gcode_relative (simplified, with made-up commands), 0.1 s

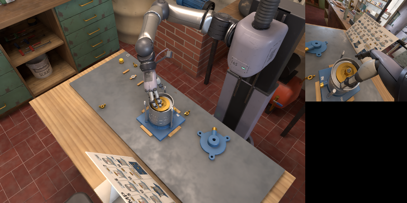R 474 -125 1042, -21 31 -93, 80 59 2, 81, tips 13 -10 103, 20 85 106, 5 88 105, -9 34 55. Base. Camera 883 305 1755, -41 -47 -78, -73 68 -3

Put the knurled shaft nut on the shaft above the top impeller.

G91 G1 X-2.0 Y-4.9 Z7.1 A-1.0 B-0.7 C3.0 S68.1
M100 (thumb) 0.0 5.6 0.4
M100 (index) -0.2 -6.9 0.8
M100 (middle) 0.4 -6.3 0.1
